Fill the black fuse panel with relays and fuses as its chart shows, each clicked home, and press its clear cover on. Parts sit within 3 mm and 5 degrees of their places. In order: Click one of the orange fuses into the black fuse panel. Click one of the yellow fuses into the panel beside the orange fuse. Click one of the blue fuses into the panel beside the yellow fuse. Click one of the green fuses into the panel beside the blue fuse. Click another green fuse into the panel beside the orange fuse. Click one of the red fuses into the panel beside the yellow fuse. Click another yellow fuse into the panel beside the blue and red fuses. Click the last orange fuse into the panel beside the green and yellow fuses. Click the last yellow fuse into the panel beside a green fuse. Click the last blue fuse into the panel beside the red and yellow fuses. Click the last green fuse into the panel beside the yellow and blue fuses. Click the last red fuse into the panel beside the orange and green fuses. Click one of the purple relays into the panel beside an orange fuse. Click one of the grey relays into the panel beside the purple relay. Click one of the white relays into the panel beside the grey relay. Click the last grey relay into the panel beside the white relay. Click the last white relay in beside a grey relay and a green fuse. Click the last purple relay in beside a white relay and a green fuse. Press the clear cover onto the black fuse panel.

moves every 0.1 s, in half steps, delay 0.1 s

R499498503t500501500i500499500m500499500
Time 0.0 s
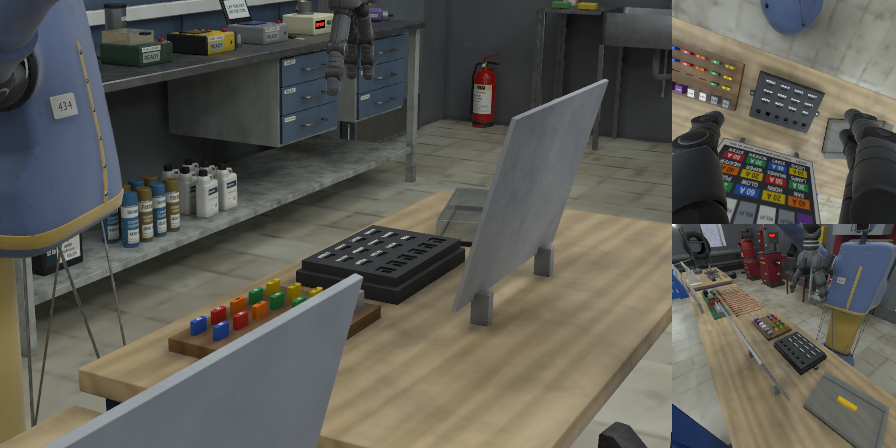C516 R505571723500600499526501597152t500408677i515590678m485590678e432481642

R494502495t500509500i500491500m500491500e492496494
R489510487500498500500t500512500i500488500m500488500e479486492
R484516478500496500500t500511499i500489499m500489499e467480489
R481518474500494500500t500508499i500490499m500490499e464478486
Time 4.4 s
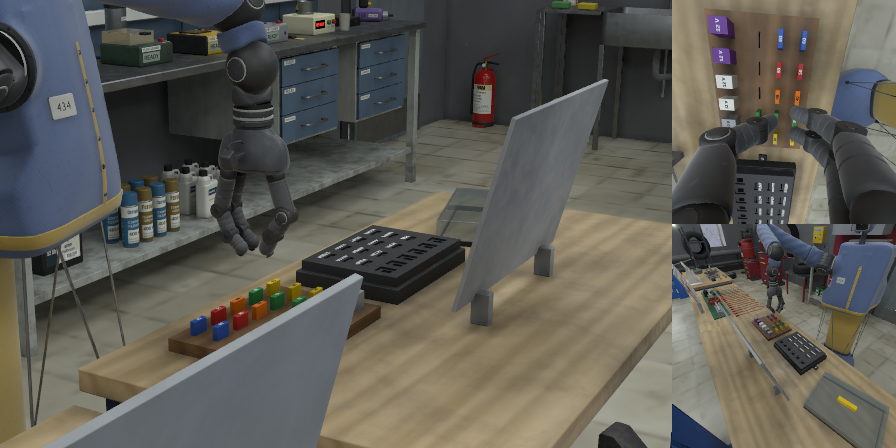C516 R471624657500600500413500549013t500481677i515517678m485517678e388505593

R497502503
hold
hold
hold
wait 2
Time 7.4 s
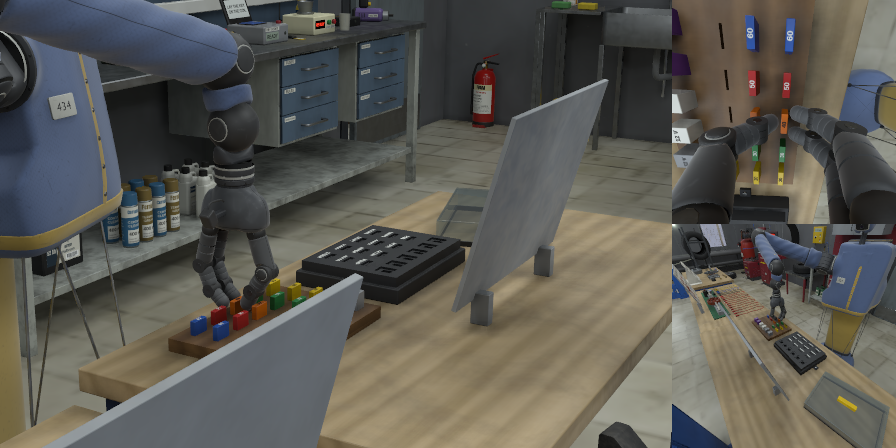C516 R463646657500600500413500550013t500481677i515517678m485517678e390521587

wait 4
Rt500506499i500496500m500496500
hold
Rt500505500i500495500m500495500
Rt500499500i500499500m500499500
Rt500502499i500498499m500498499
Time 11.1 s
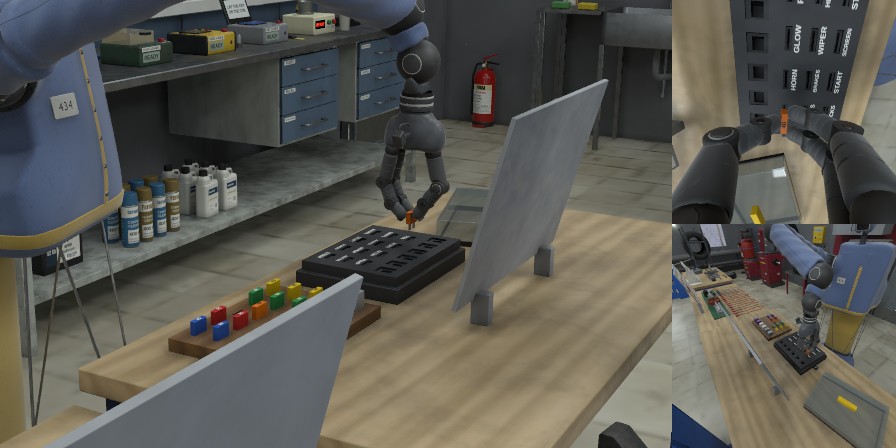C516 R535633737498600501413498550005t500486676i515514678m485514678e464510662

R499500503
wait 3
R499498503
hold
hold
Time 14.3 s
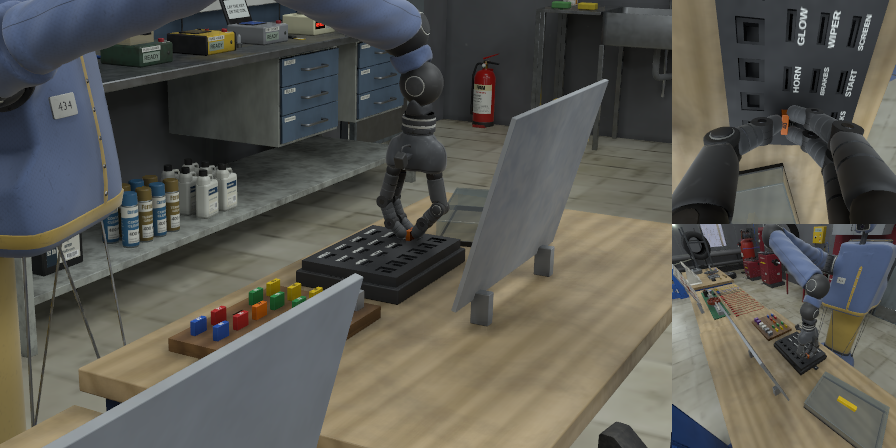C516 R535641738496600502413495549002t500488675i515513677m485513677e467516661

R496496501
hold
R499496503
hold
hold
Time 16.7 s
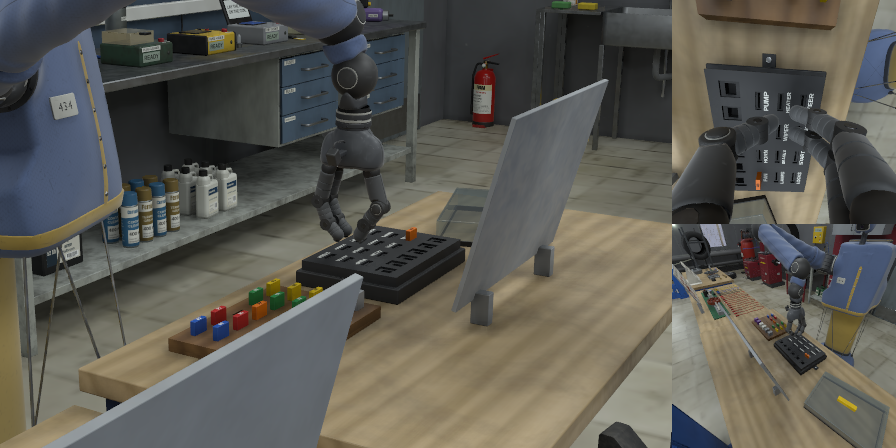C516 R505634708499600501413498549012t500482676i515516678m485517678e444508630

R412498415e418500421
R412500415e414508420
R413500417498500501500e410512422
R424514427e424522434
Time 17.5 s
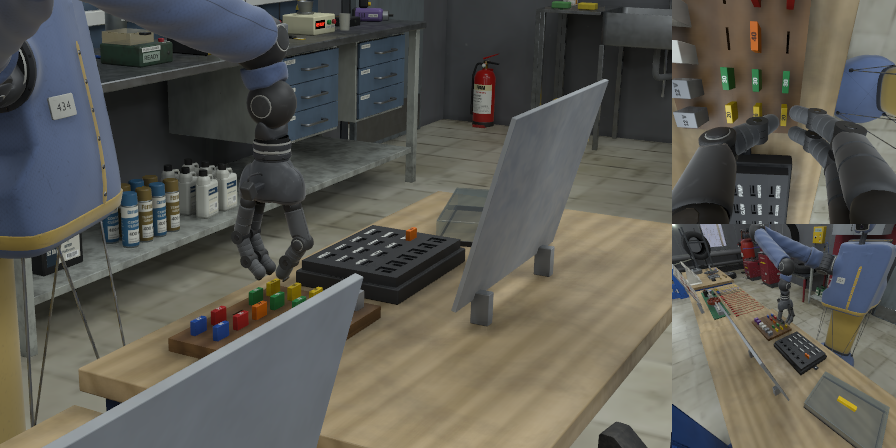C516 R476642678499600500413500550012t500482676i515516678m485517678e413513602

R499514503
R497506503
R499504503
hold
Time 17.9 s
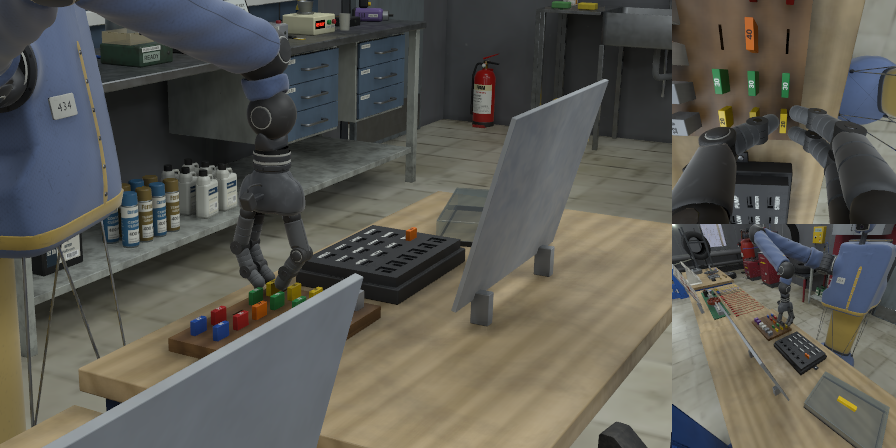C516 R475645678499600499413500550012t500482676i515516678m485517678e415515601

hold
hold
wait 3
Rt500505500i500496500m500495500
hold
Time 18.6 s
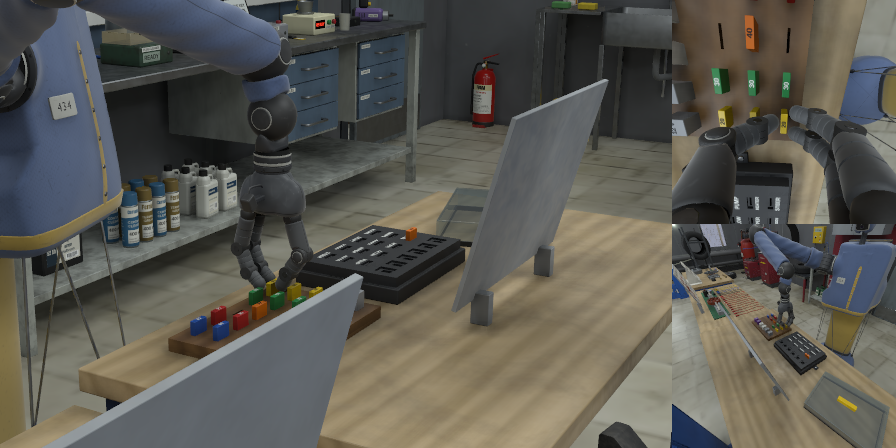C516 R476646678499600499413500550012t500482676i515516678m485517678e415516601

Rt500505500i500496500m500495500
Rt500501500i500499500m500499500
Rt500504498i500498499m500498499
Rt500506497i500496498m500496498
R499490503
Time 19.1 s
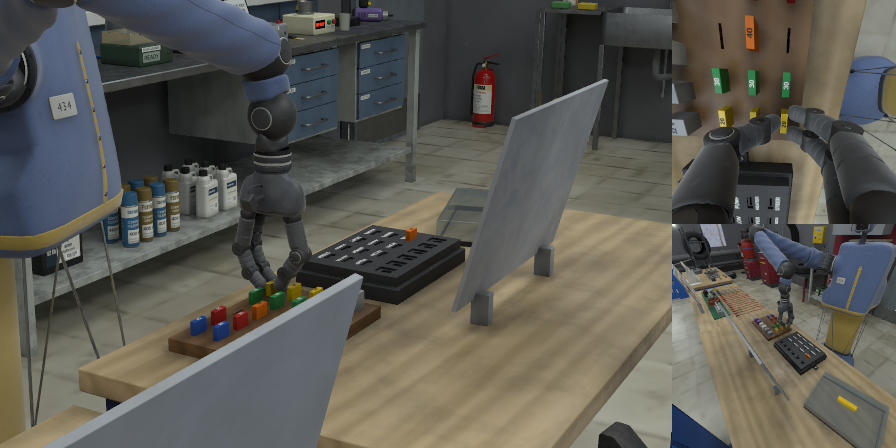C516 R476645678499600499413500550006t500485677i515514678m485514678e415516601

R497474503t500506498i500495498m500495498
R502452506
R511430513e490462514
R534430535e517458532
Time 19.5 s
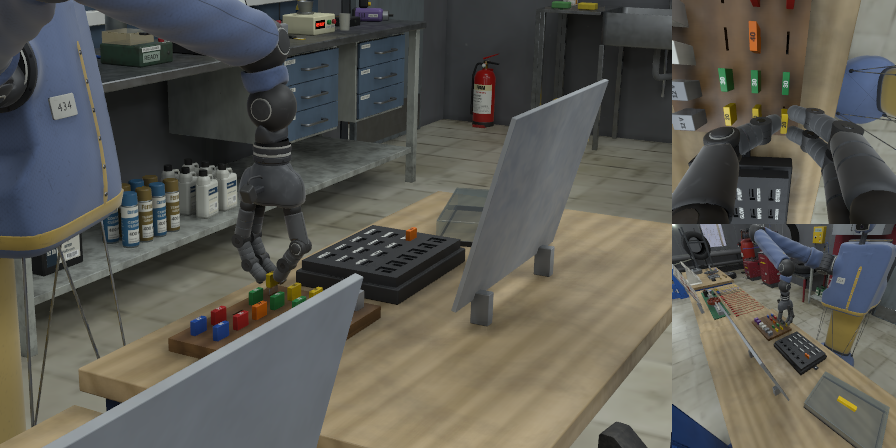C516 R476640679499600499413500550005t500486676i515514678m485513678e413513601

R564454562501500502500e557470555
R584482578e585486570
R589494583501500504500e591496574
R589496583e586502573
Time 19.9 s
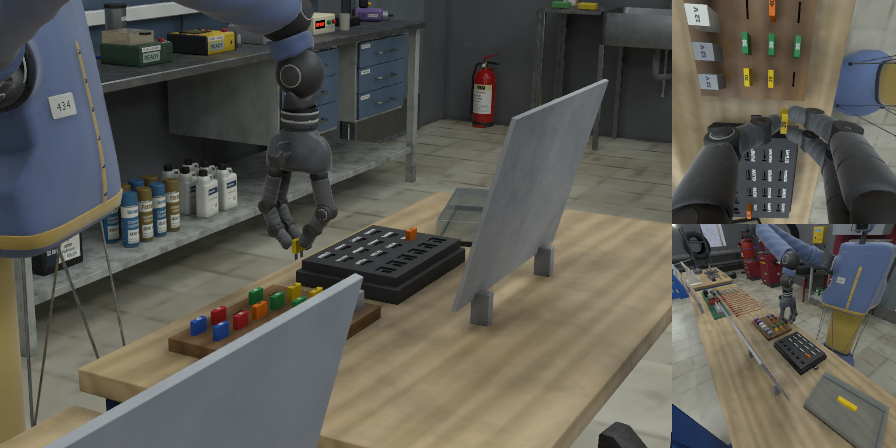C516 R488631690498600500413499550005t500486676i515514678m485513678e424505613

R587496582503500501500e581506575
R587496581e577510576
R587496581502500499500e574512579
R584500578502500499500e567512579
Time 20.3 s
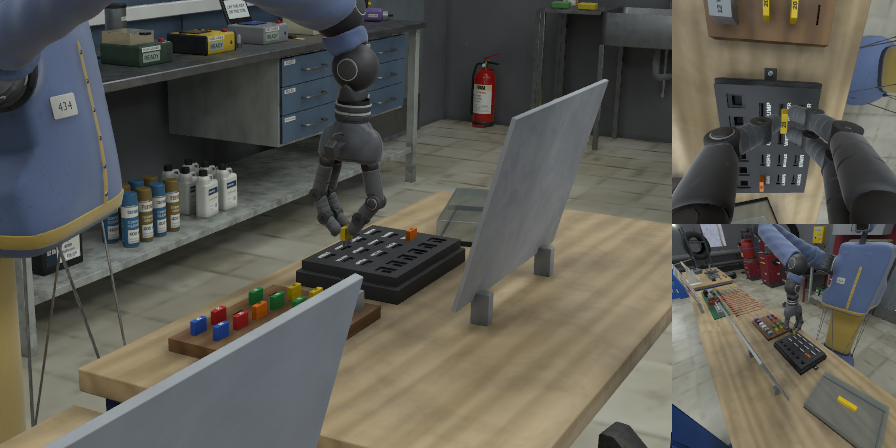C516 R508630708496600501414496550005t500486676i515514678m485513678e442505631

R576504572
R560508556
R537514538
R519516521
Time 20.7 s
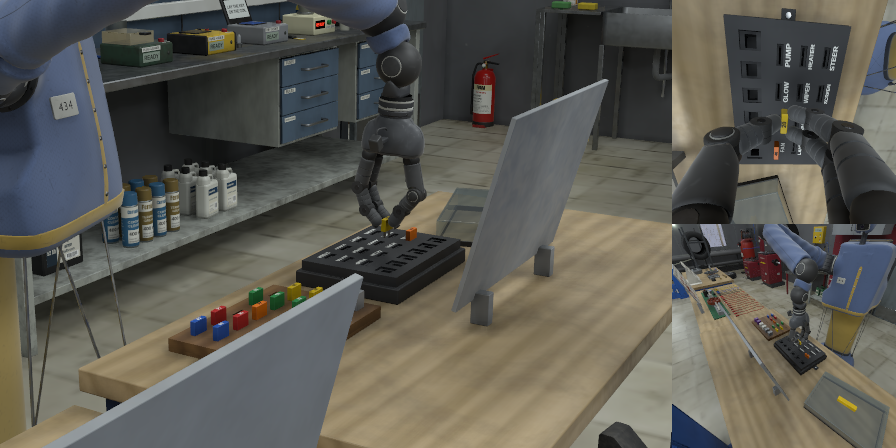C516 R525632723495600501414495550005t500486676i515514678m485513678e456508648

R509512510
R504508505
R499506504
R499504503
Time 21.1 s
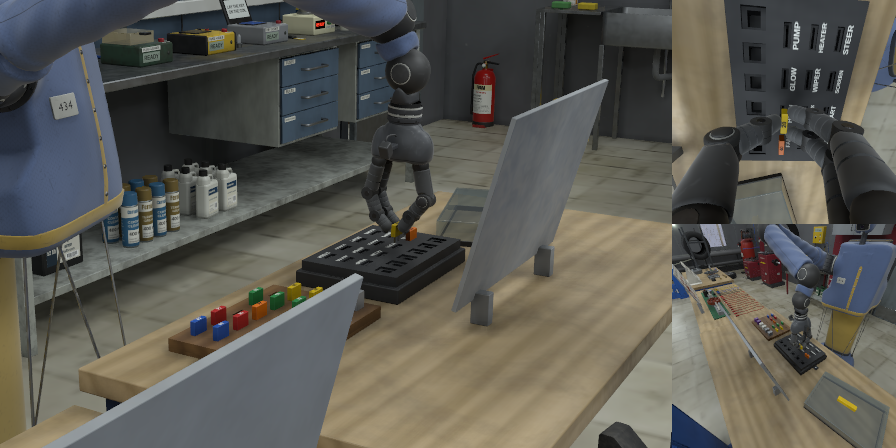C516 R528635726495600502414495550005t500486676i515514678m485513678e459510651

R499502503
hold
hold
hold
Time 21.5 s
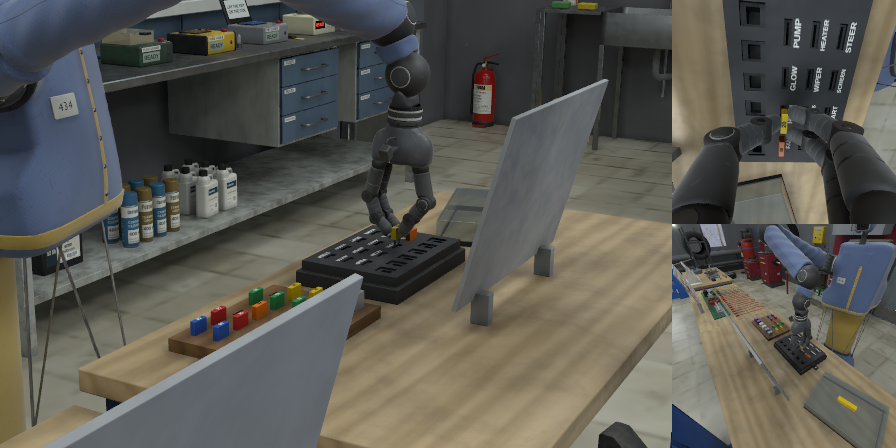C516 R528636726496600502414495550005t500486676i515514678m485513678e459511651

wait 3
R499502503499498498500
R499506503499496498500
R499506503
R499504503
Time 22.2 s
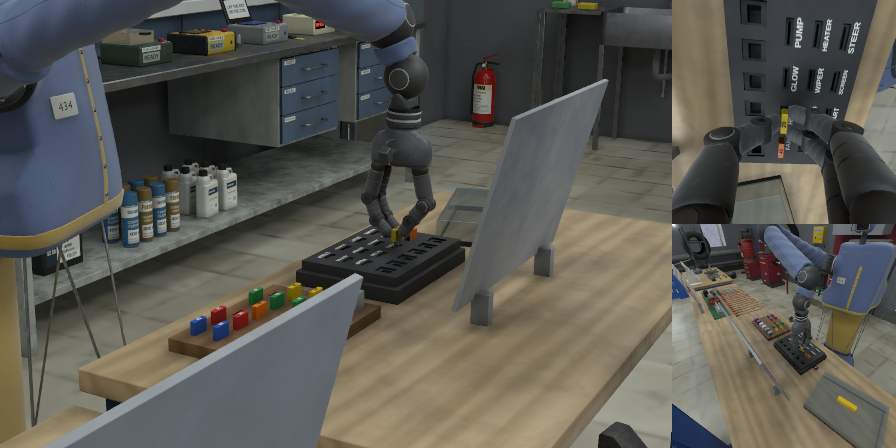C516 R528637726496600501413496549005t500486676i515514678m485513678e459511650

R498504501
R498504501
R499502503
R499502503
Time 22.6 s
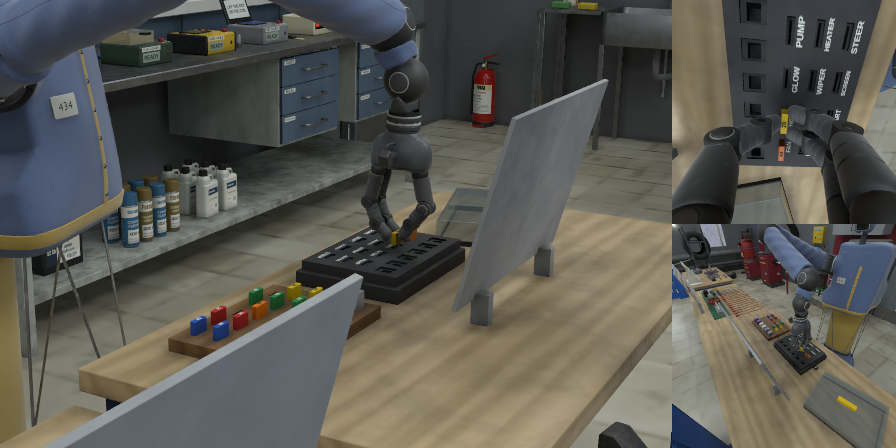C516 R528638726496600501413496549005t500486676i515514678m485513678e459512650

hold
hold
hold
R499504503t500512495i500490497m500490496
R499508503t500521489i500483493m500482492
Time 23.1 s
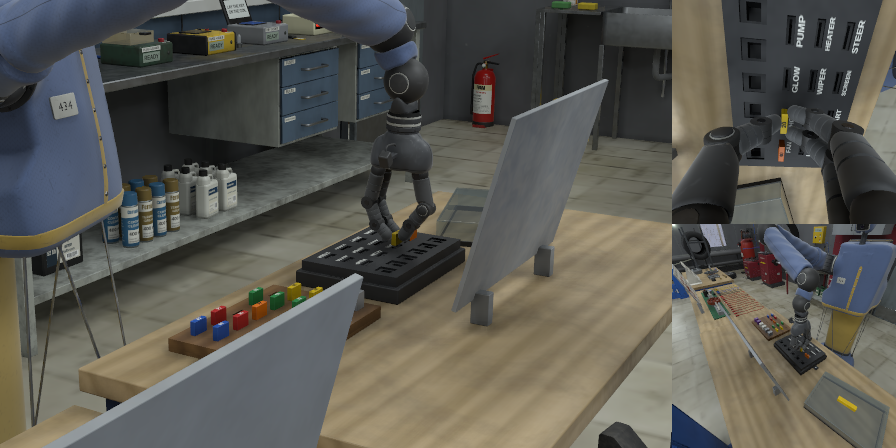C516 R528639726497600501413496549005t500486676i515514678m485513678e460513650

R499512503t500527485i500478490m500477489
R499516503t500527485
R499516503
R499516503t500526486
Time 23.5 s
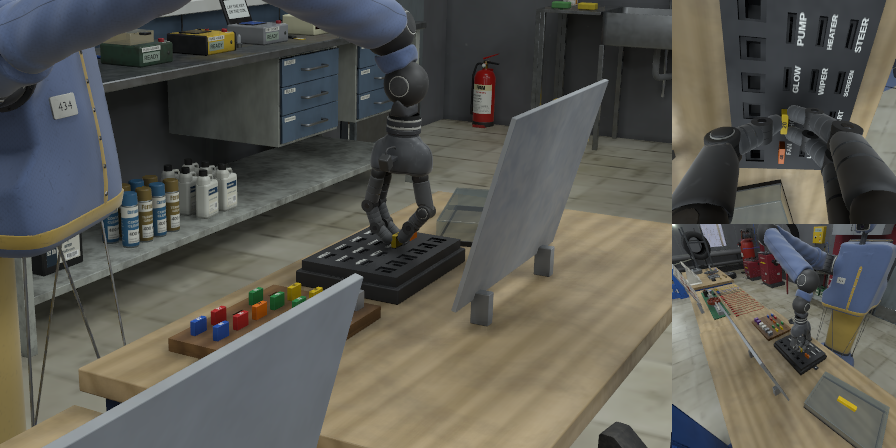C516 R528640726497600501413496549002t500488675i515513677m485512677e460514650

R498516501i500478490
R498510501
R496500501e501498502
R496496501
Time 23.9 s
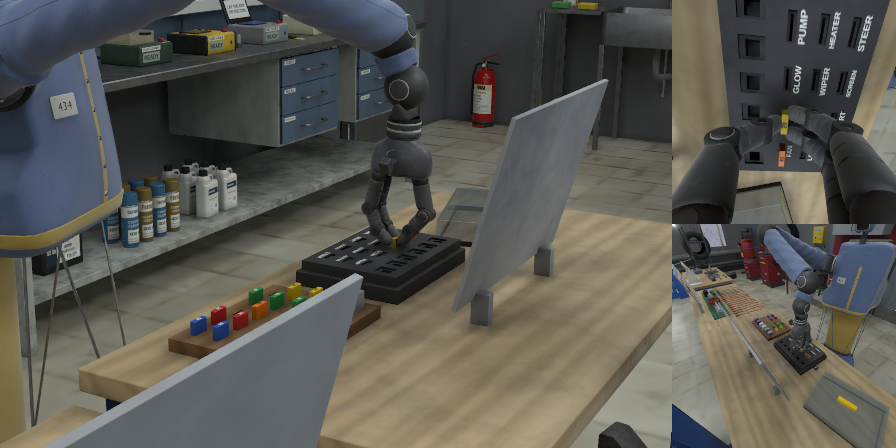C516 R528641726496600502413496548002t500488675i515513677m485512677e461515650

hold
R498496501
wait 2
Rt500514494i500489496m500488496
Rt500501500i500499500m500499500
Rt500499500i500501500m500501500
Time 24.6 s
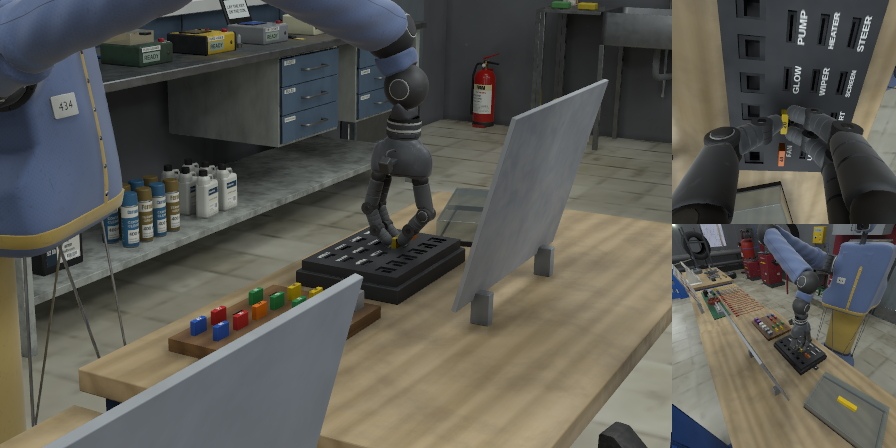C516 R528641726496600502413496549003t500488676i515513677m485512677e460513650

R497498503t500498499i500502499m500502499
Rt500499499
Ri500501500
Rm500501500
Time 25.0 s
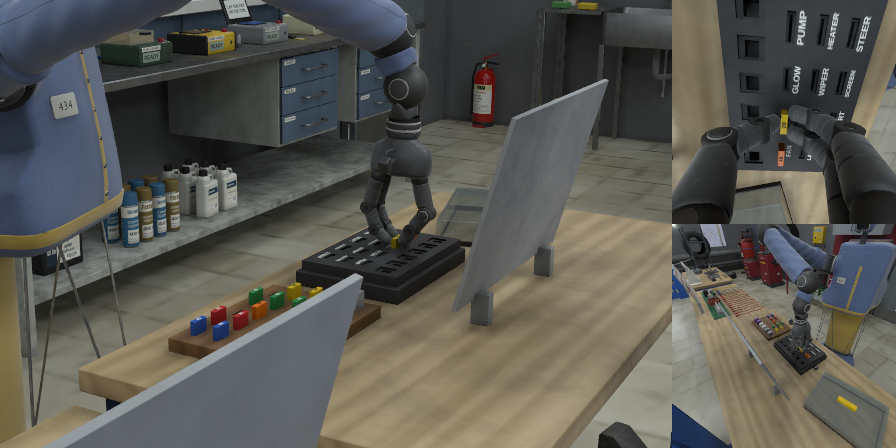C516 R528641726497600501413496549009t500484676i515515677m485515677e460513650

R497496503
R497486503
R496472501
R483466486
R461468458t500499500
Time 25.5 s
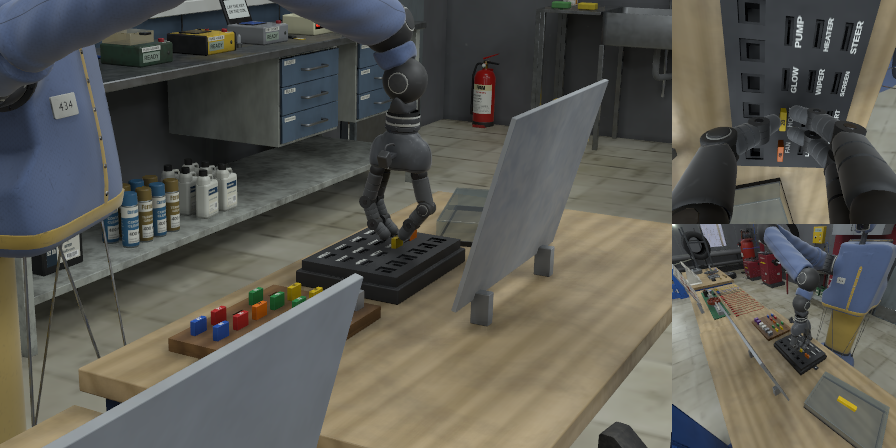C516 R527638725497600502413496549009t500484676i515516678m485515677e459512650

R441478433m500501501e448486430
R428490418t500498501i500501500e438490417
R422496414e433496414
R421498412e429500416
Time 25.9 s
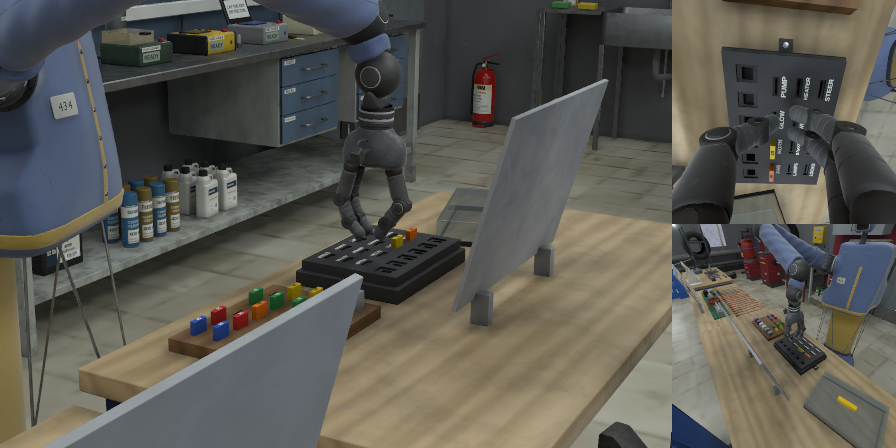C516 R514634710497600502413497549011t500483676i515516678m485516678e448508636

R422498412498500501500t500499500e425502417
R422498412e422504420
R422498412498502501500e416508422
R422498414498502501500e413510425
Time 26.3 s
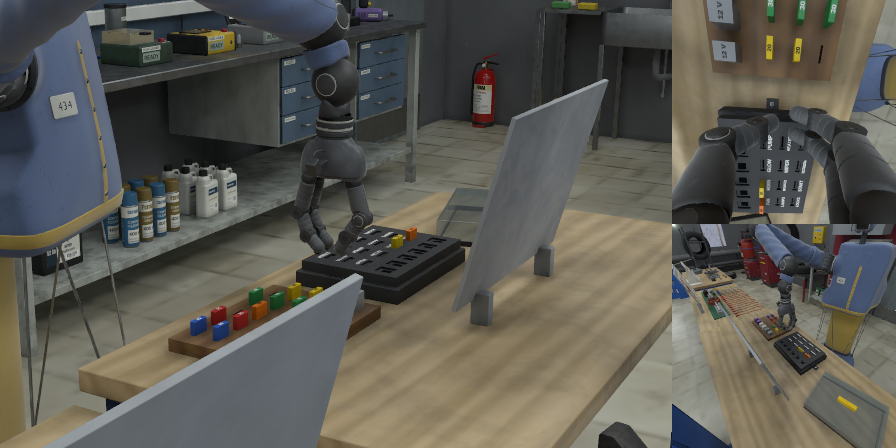C516 R497634690498600501413498549012t500482676i515517678m485517678e431508617

R422498412e408512429
R422496412497500499500e405516434
R422498412e399520433
R422498412
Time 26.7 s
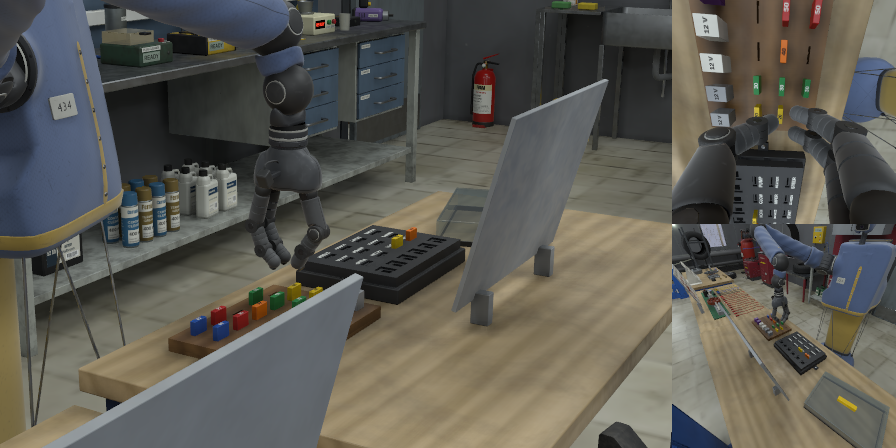C516 R480634670499600501413499549013t500482676i515517678m485517678e409510601

R422498412496502501500
R422496412e393534446
R423498411e387538450
R424502413498500501500e384548453
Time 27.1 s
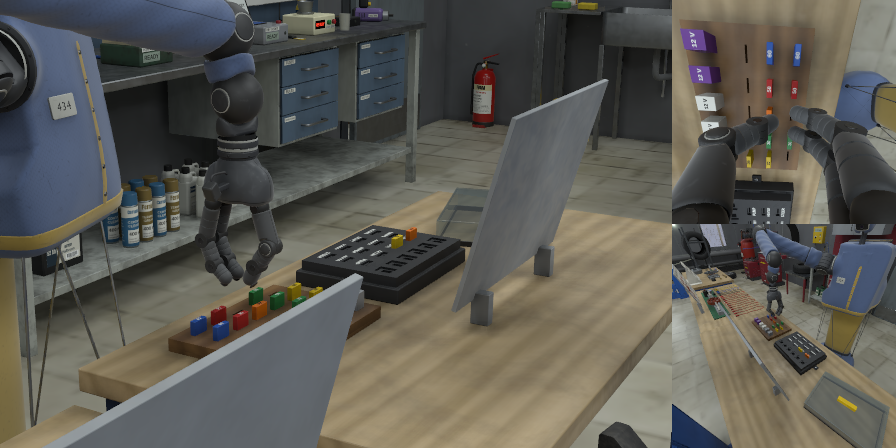C516 R463634650500600500413500550013t500482676i515517678m485517678e385516587

R436516426e406552463
R457532451
R478538476
R491534492
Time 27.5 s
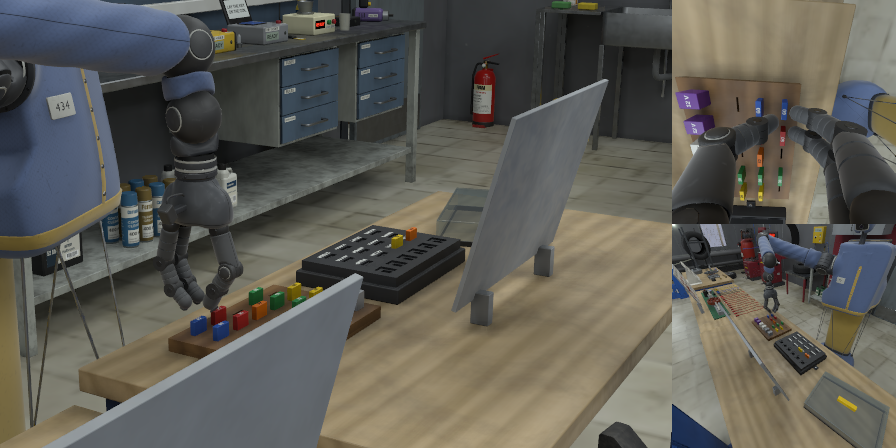C516 R451639636500600500413500550013t500482676i515517678m485517678e365527579

R498522501
R499512503
R499504503
R499502503
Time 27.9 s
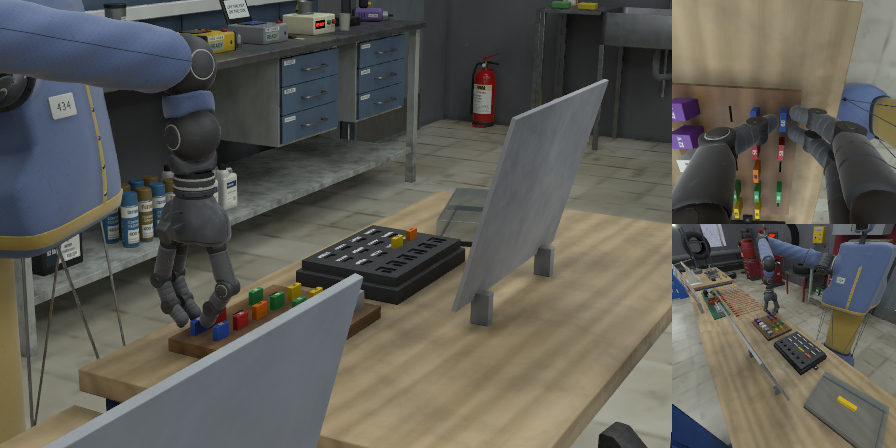C516 R451644635499600499413499550013t500482676i515517678m485517678e365530578

hold
hold
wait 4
R501498502
R503500501
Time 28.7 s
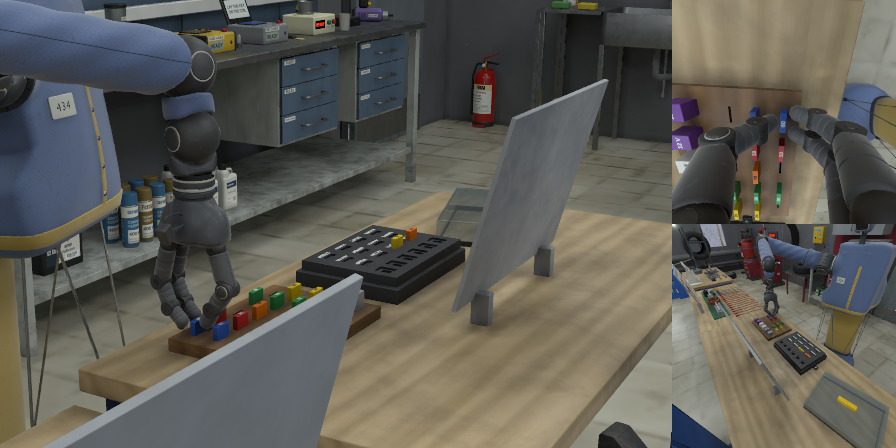C516 R451645635499600499413500550013t500482676i515517678m485517678e365530578

hold
hold
hold
Rt500504500i500496500m500495500
hold
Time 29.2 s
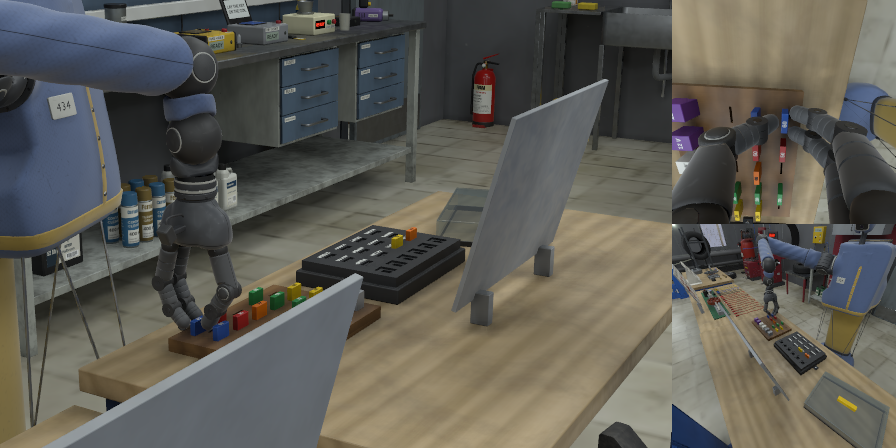C516 R451645635499600499413500550013t500482676i515517678m485517678e365530578

Rt500504500i500496500m500495500
Rt500499500i500499500m500499500
Rt500502499i500499499m500498499
Rt500506498i500497499m500496498
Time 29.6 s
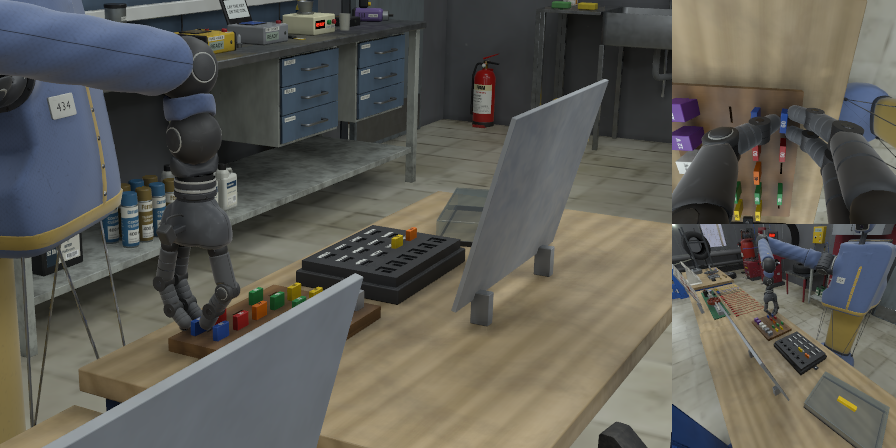C516 R451645635499600499413500550007t500484677i515514678m485513679e365530578

R499490503i500497499
R499476503i500496499m500496498
R502454506m500495498e491482505
R508430512e497464511
